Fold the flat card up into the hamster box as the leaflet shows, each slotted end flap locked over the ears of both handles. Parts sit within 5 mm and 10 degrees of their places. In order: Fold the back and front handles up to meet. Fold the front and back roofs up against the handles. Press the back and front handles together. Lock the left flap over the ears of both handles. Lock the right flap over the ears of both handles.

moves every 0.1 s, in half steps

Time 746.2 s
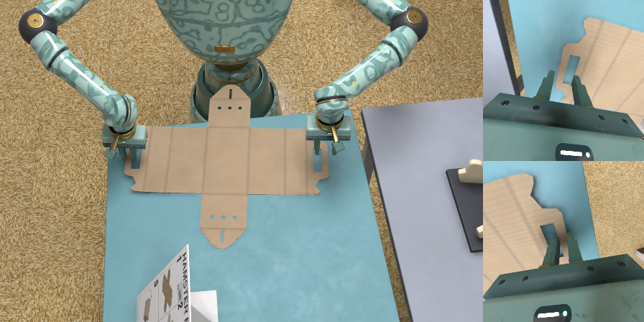C557 R412864491494600500400494504015e365781535 L544854486500600500400500504034e595789536

hold
L500516502500500498497
L502534504
L502544506500498498500
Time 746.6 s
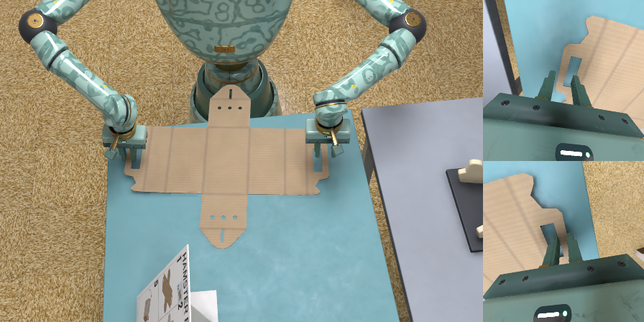C557 R412864491494600500400494504015e365781535 L544858486501600500400501504031e595791536

L502546506500498496497
L502536504
L500522502
L500512502
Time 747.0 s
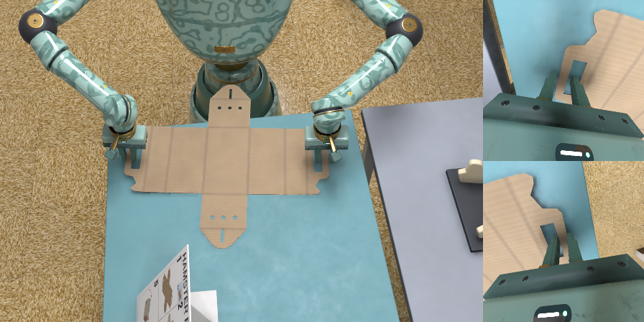C557 R412864491494600500400494504015e365781535 L544866487503600500400503503028e593794537

L500506500
L500502500
L500502500500500500497
L500502500500500500481
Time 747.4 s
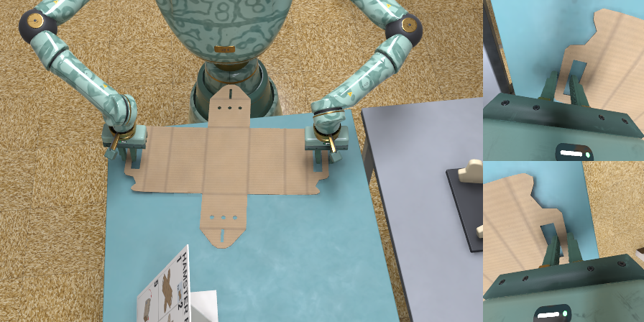C557 R412864491494600500400494504015e365781535 L544866487503600500400503503016e593795537

hold
hold
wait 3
R500496500500500502500 L500492502500500494500
R500490500500500506500 L500480500499500486500
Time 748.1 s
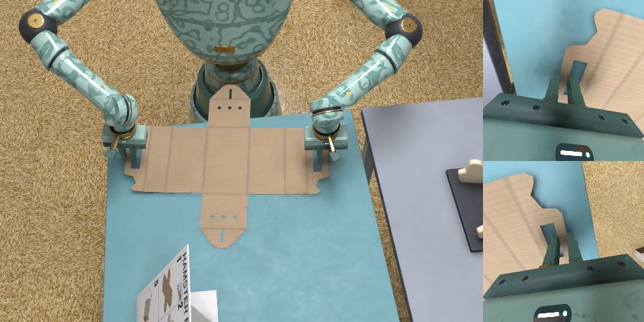C557 R412864491492600500400492504015e365781535 L544865487506600500400506503016e593795536

R500476502501500514500 L498466498499500480500
R502462502501500520500 L496458500499500478500
R506452500503500526500 L494452502499500474500
R510446501504500530500 L492446502498500470500
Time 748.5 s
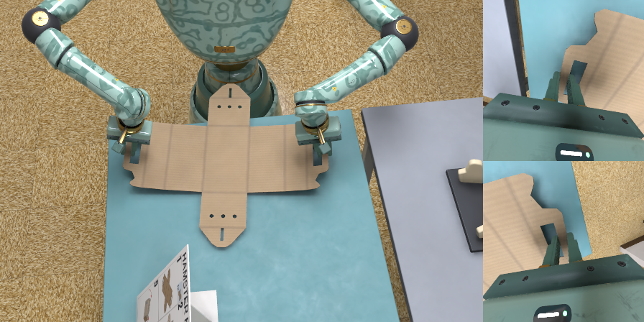C557 R412856491475597500403475504015e369775530 L543856487525597499403525503016e589790530

R514442501504500534500 L486442501498500466500
R518438499504500538500 L480438501498500464500
R524434499504500540500 L476434501498500462500
R530434500504500540500 L472434501500500460500
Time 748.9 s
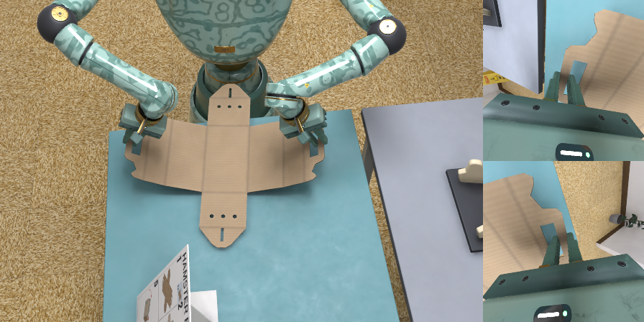C557 R415844491452588501412452503015e384765521 L540845487548588498412548502016e578780519

R534436500502500538500 L466436500500500460500
R536440500502500538500 L462440500498500462500e400416457
R536448500502500532500 L464448502498500468500e398420469
R534456500501500526500 L468456504499500474500
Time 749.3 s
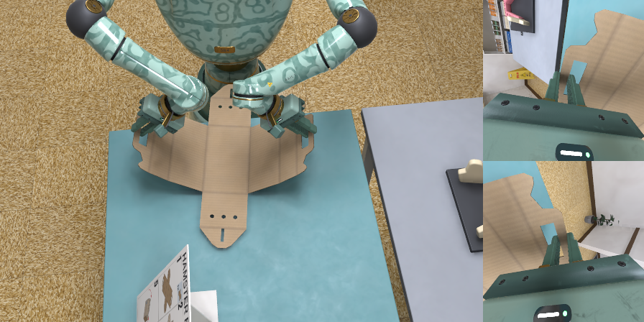C557 R423831491428570503431428503015e404755515 L532831487572569498431572502016e557763510

R524470501501500516500 L478470503499500484500
R508488500
R486516501499498488500 L512514501501500514500
R468540502498498470500 L530538500502502532500
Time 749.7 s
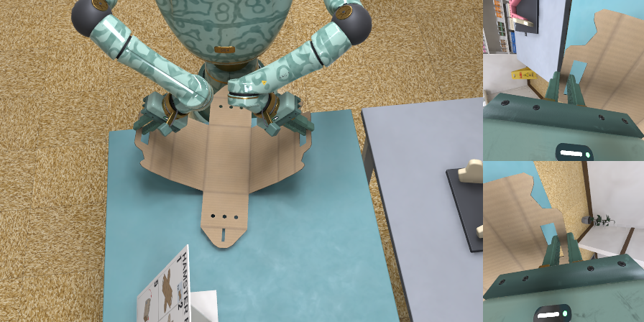C557 R424830490427569503431427503015e407754515 L532830487573569498431573502016e554760509

R460556504500500458500 L538556502502500542500
R462560504498502456500 L538562500502500544500
R466562504498502458500 L532562500502500540500
R474560503498502462500 L526560501502498536500
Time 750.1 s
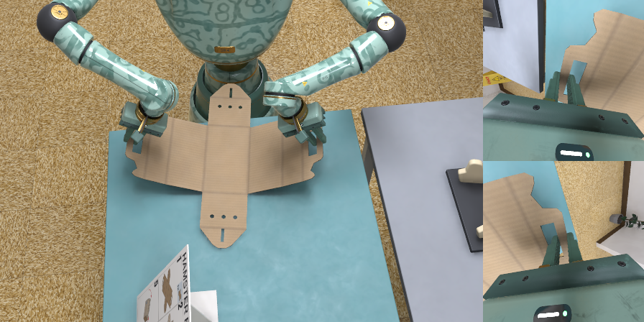C557 R415844491456590502410456503015e384764521 L540845487545589499411545504016e577776518

R482552503498502470500 L520550501500498530500e557564547
R488540501497502478514 L514540501499498522514e540550540
R492520500 L508522502499500512500
R496506502500500498500
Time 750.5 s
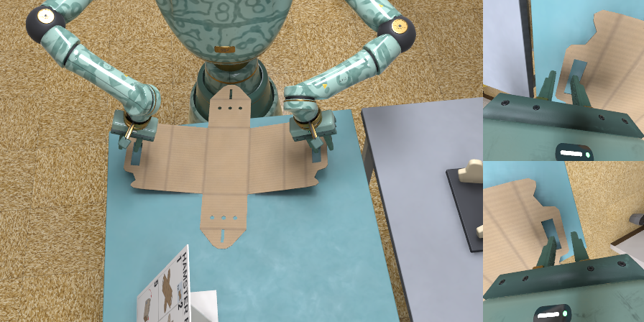C557 R413851491468595501405468504029e374771526 L543852487532595499405532503030e586786526

L500500500
R500498502500500498503 L500500500500498502503
R496494500499502482500 L502496502495496518500
R494490502498500464503 L506490502488494537503
